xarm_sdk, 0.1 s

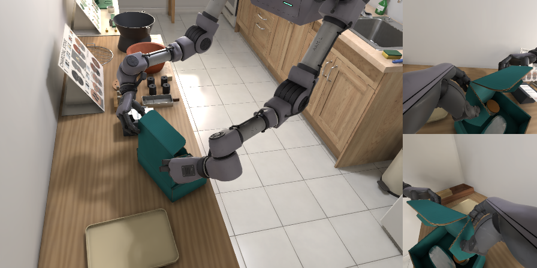R 555 -110 992, -22 70 -68, 95 32 3, 42, tips 14 18 124, 23 75 125, 5 75 125, -11 40 66, -27 37 59. L 559 105 992, -24 -69 -68, -93 36 -3, 43, tips 14 -18 125, 23 -76 125, 5 -75 125, -11 -40 66, -27 -37 60. Base. Camera 976 657 1748, -51 -54 -67, -77 63 8
right.set_servo_cartesian([554.9, -109.7, 991.7, 177.4, -46.9, 110.8])
right.set_gripper_position(372)
right.move_thumb(13.9, 18.1, 124.1)
right.move_index(23.0, 75.1, 125.0)
right.move_middle(5.0, 75.1, 125.2)
right.move_ring(-11.3, 40.2, 65.6)
right.move_little(-27.0, 37.5, 59.4)
left.set_servo_cartesian([558.5, 105.3, 991.8, -177.4, -46.9, -112.9])
left.set_gripper_position(377)
left.move_thumb(14.3, -18.0, 124.5)
left.move_index(23.1, -75.7, 125.5)
left.move_middle(5.0, -75.3, 125.3)
left.move_ring(-11.3, -40.0, 66.1)
left.move_little(-27.0, -37.4, 59.6)
base.move(0.0, 0.0, 0.0)

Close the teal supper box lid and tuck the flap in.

right.set_servo_cartesian([528.0, -108.5, 980.9, 166.9, -43.7, 118.3])
right.set_gripper_position(369)
right.move_thumb(15.8, 18.9, 124.1)
right.move_index(23.2, 75.0, 125.0)
right.move_middle(5.0, 74.5, 125.2)
right.move_ring(-11.6, 40.3, 64.9)
right.move_little(-27.2, 37.2, 58.8)
left.set_servo_cartesian([531.7, 105.6, 981.0, -167.4, -43.9, -119.7])
left.set_gripper_position(370)
left.move_thumb(15.4, -18.8, 124.5)
left.move_index(22.6, -75.5, 125.4)
left.move_ring(-11.3, -39.9, 66.2)
left.move_little(-27.0, -37.4, 59.7)
